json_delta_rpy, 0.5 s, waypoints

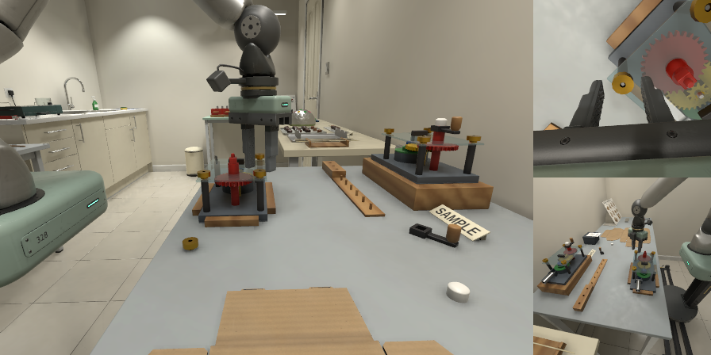R 468 99 912, 0 0 -100, -74 68 0, 40. Base. Camera 451 -409 1029, 5 96 -28, 100 -6 -1

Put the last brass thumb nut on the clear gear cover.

{"arm": {"position": {"x": -42.0, "y": -38.9, "z": 13.6}, "rotation": {"roll": 0.0, "pitch": -0.1, "yaw": 45.1}}}
